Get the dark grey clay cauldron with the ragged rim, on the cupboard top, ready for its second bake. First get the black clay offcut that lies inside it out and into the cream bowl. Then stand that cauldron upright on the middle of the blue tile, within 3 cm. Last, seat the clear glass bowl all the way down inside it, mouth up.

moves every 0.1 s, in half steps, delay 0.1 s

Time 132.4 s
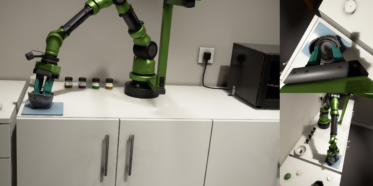C515 R409605582483595474417501556039e472504630

hold
hold
R500502500502500500490
R500502500502500500490
R500502500500500500490
R500502502500500500490
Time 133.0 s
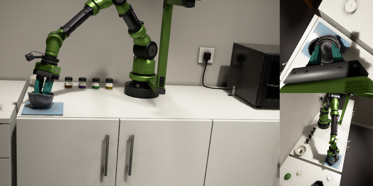C515 R409605582483595475417500556030e472504629

R500502500500500502493
R500500500
hold
hold
hold
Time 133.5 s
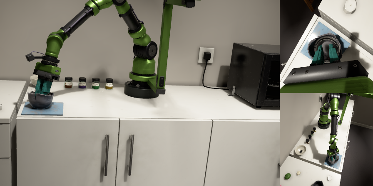C515 R409605583482595475417500556022e472504629

R504486504
R507466507
R510442515
R514424521500500498540
R518416520500500498540
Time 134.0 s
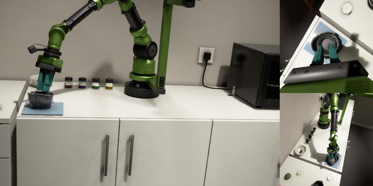C515 R410596585482595474417500556022e476500632

R520418518500500500540
R518436514500500500540
R511456511502500500540
R507474505502500500540
R502488502500500500539
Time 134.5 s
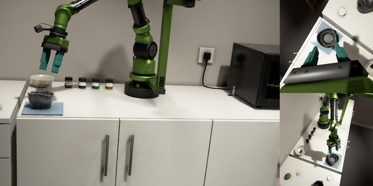C515 R415579589482595475417499556062e485492641

R500496500
hold
R500500500
hold
hold
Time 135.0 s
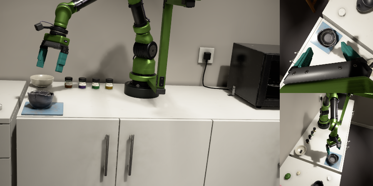C515 R415578589482595475417500556094e486492641

hold
hold
hold
hold
hold
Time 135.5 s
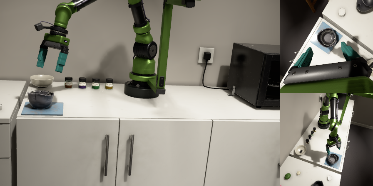C515 R415578589482595475417500556094e486492641

hold
hold
hold
hold
hold
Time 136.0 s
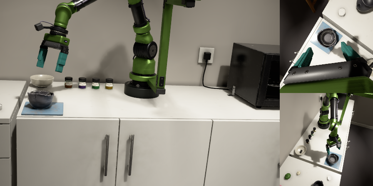C515 R415578589482595475417500556094e486492641

done
